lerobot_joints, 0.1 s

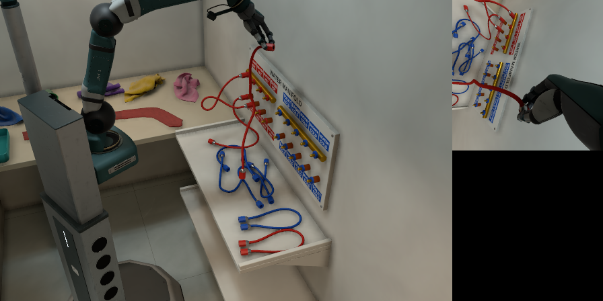R joints 39 7 73 60 -72, 474 -370 1438, -6 -68 -73, 93 23 -30, 14, tips 12 32 126, 22 59 127, 4 62 129. Torso joints 718. Base. Camera -600 -1247 2046, 58 56 -59, 70 -72 0
{"j1.pos": 38.9, "j2.pos": 7.2, "j3.pos": 72.6, "j4.pos": 59.6, "j5.pos": -72.1, "grip.pos": 15, "thumb_x.pos": 12.4, "thumb_y.pos": 31.6, "thumb_z.pos": 126.1, "index_x.pos": 22.0, "index_y.pos": 59.3, "index_z.pos": 127.1, "middle_x.pos": 4.0, "middle_y.pos": 62.4, "middle_z.pos": 128.6, "t1.pos": 718.2, "forward.pos": 0.0, "left.pos": 0.0, "turn_left.pos": 0.0}

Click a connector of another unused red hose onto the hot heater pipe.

{"j1.pos": 39.3, "j2.pos": 8.3, "j3.pos": 67.3, "j4.pos": 63.8, "j5.pos": -72.4, "grip.pos": 0, "thumb_x.pos": 14.1, "thumb_y.pos": 63.1, "thumb_z.pos": 114.5, "index_x.pos": 20.6, "index_y.pos": 45.9, "index_z.pos": 122.5, "middle_x.pos": 5.0, "middle_y.pos": 46.3, "middle_z.pos": 122.0, "t1.pos": 718.1, "forward.pos": 0.0, "left.pos": 0.0, "turn_left.pos": 0.0}
